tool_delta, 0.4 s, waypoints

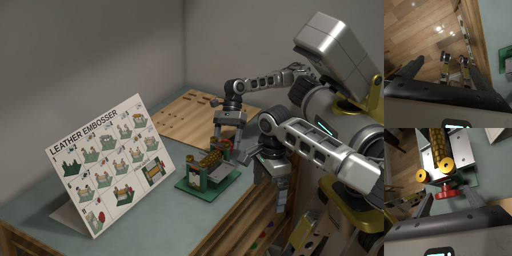R 113 959 1485, -17 78 -60, -79 26 56, 76. L 185 782 992, 0 100 0, -32 0 95, 110. Base. Camera 1045, 0 51 86, 100 1 0

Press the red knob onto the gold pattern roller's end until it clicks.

R504499483500499500500 L500500499 B500500500
